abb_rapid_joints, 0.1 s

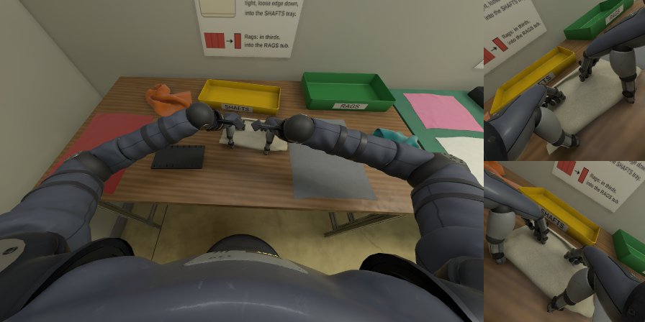R joints 61 39 -77 117 32 -72 78, 522 -65 867, 4 20 -98, 100 7 6, 95, tips 15 -8 124, 21 102 125, 4 102 125, -13 103 122, -28 102 104. L joints 53 35 -64 110 40 -67 51, 534 43 867, -1 -20 -98, -94 34 -6, 82, tips 15 1 125, 21 -95 126, 4 -96 125, -13 -96 122, -27 -93 108. Torso joints 655. Base. Head 3 58. Camera 119 3 1352, 53 3 -85, 5 -100 0
T_ROB_R: MoveAbsJ [61.4,39.0,-77.0,116.7,32.2,-72.4,77.8], vmax, fine, tool0;
T_ROB_R: g_MoveTo 95.3;
T_ROB_R: Set_thumb [15.4,-8.4,124.1];
T_ROB_R: Set_index [21.2,101.6,125.3];
T_ROB_R: Set_middle [3.8,102.0,125.0];
T_ROB_R: Set_ring [-12.8,102.9,122.0];
T_ROB_R: Set_little [-28.0,101.9,103.6];
T_ROB_L: MoveAbsJ [52.8,35.4,-63.7,110.5,39.9,-66.5,51.4], vmax, fine, tool0;
T_ROB_L: g_MoveTo 81.7;
T_ROB_L: Set_thumb [14.9,1.4,124.6];
T_ROB_L: Set_index [21.3,-95.0,125.6];
T_ROB_L: Set_middle [3.9,-95.6,125.1];
T_ROB_L: Set_ring [-12.9,-96.1,121.8];
T_ROB_L: Set_little [-26.8,-92.9,107.7];
Set_torso [654.8];
Set_base [0.0,0.0,0.0];
Set_head [3.0,58.1];

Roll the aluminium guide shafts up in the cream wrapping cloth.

T_ROB_R: MoveAbsJ [61.1,39.1,-77.1,117.4,31.3,-72.6,78.4], vmax, fine, tool0;
T_ROB_R: g_MoveTo 89.1;
T_ROB_R: Set_thumb [15.3,-5.2,124.7];
T_ROB_R: Set_index [21.2,98.5,125.4];
T_ROB_R: Set_middle [3.8,100.6,125.0];
T_ROB_R: Set_ring [-12.7,98.2,122.0];
T_ROB_R: Set_little [-28.0,98.9,105.1];
T_ROB_L: MoveAbsJ [52.4,35.5,-63.7,110.8,39.4,-66.2,51.7], vmax, fine, tool0;
T_ROB_L: g_MoveTo 70.1;
T_ROB_L: Set_thumb [14.9,-10.1,125.6];
T_ROB_L: Set_index [20.8,-90.7,126.6];
T_ROB_L: Set_middle [3.9,-92.8,125.6];
T_ROB_L: Set_ring [-13.0,-94.5,121.8];
T_ROB_L: Set_little [-27.9,-95.0,106.7];
Set_base [-0.1,0.0,0.0];
